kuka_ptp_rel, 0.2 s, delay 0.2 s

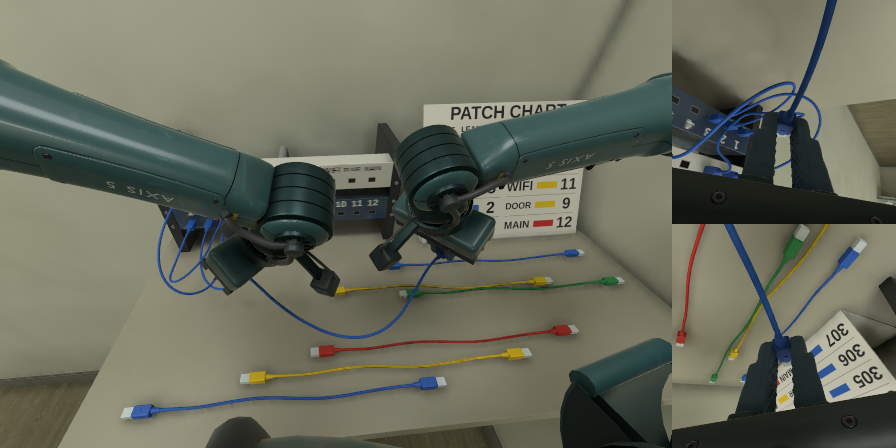R joints 121 53 -114 137 -96 103 -40, 357 -276 145, 25 -46 -85, 88 47 1, 13. L joints 121 1 -111 110 -92 93 -40, 414 30 145, 51 40 -76, -61 79 1, 13. Torso joints 441. Base. Head -17 39. Camera 111 -25 445, 74 -23 -63, -30 -95 0

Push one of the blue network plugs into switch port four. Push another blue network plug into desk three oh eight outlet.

R: PTP_REL {A1 -0.59, A2 -3.42, A3 1.83, A4 -3.45, A5 -1.23, A6 -2.59, A7 -7.45}
R: GRIP(7.0)
L: PTP_REL {A1 0.34, A2 4.24, A3 -0.29, A4 1.05, A5 -4.16, A6 -4.43, A7 -9.15}
L: GRIP(7.0)
